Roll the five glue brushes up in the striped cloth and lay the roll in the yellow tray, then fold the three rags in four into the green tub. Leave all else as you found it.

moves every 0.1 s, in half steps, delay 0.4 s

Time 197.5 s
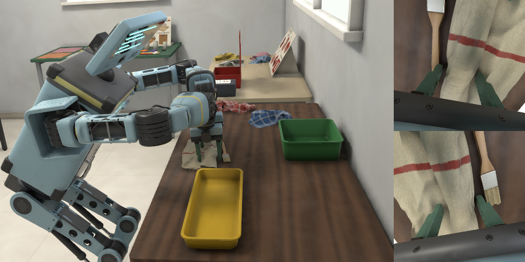C521 R503661592506600499600494493062e464601525 L505660624507600498400507506062e484602701

hold
hold
R500484500 L498484500500500502500
R500466500 L496466501
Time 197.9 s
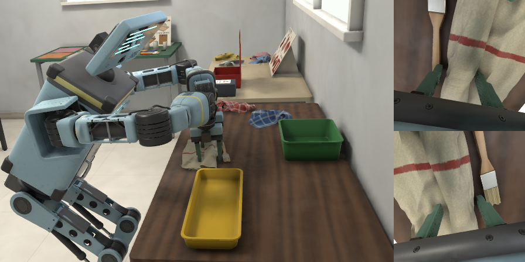C521 R503661592506600499600494493062e464601525 L505660624507600498400507506062e484602701

R498446500500498498500 L498446500
R500436502 L499434502
R506436509 L498430511500498500500
R512450516500500502500 L499438523500494500500e490466517
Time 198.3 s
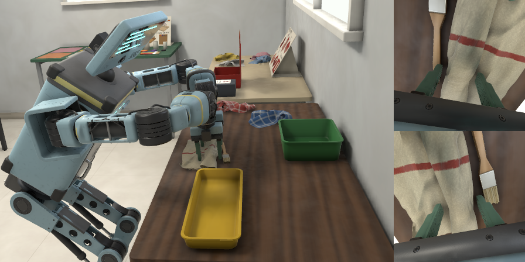C521 R503658592507600499600493493062e464600525 L505657624506600499400506506062e484601701

R515468519500498502500e506480525 L498452533500482502500e488472528
R515484521500496502500 L496466542501470504500e487478532
R518494523501496504500 L494476551501466504500
R521500526501496504500 L493482555499466502500
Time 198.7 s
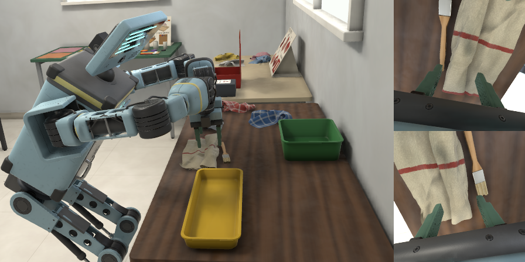C521 R504645594507600499600493494062e463594526 L504644626506600499400507505062e483596701

R521504530500496502500 L493484559499466502500
R523504529500496502500 L492482562501466504500
R523506529500496502500 L491482560501466504500
R524506531500496502500 L493484557501466504500
